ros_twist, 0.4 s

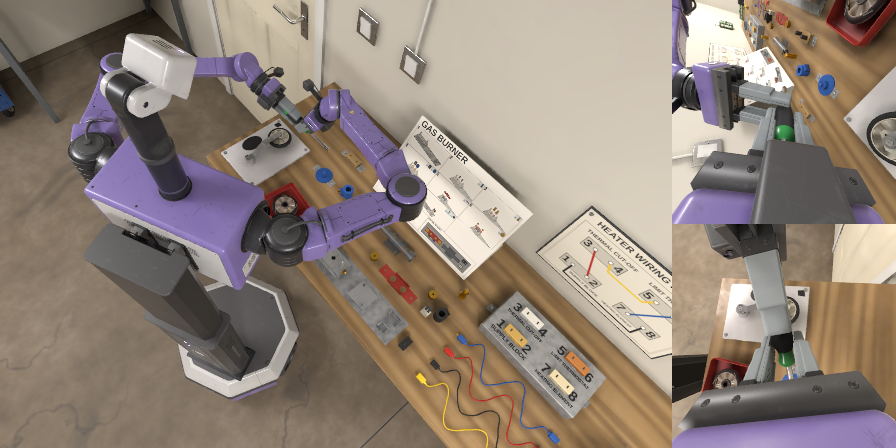R 518 -74 185, 11 56 -82, 98 -20 0, 28. L 524 -42 195, -17 -89 -43, 9 42 -90, 25. Base. Camera -275 -451 1250, 44 13 -89, 40 -92 7

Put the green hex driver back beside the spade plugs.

right_twist: {linear: {x: 0.000, y: 0.000, z: 0.000}, angular: {x: 0.00, y: 0.00, z: 0.00}}
right_gripper: {position: 0.012}
left_twist: {linear: {x: 0.001, y: 0.002, z: -0.006}, angular: {x: 0.02, y: -0.01, z: 0.00}}
left_gripper: {position: 0.046}
cmd_vel: {linear: {x: 0.000, y: 0.000}, angular: {z: 0.000}}
